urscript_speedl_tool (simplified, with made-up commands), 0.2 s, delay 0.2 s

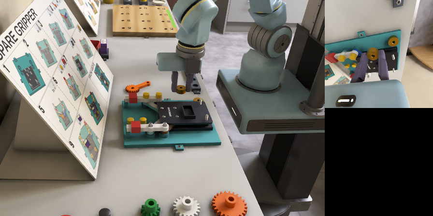R 89 423 740, 0 100 0, 99 0 14, 25. Camera 1337, 4 55 83, 100 -7 0

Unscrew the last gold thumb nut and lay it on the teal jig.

speedl(in_tool([-0.001, -0.002, 0.046, -0.01, 0.00, 0.02]), a=5)
rq_move(195)
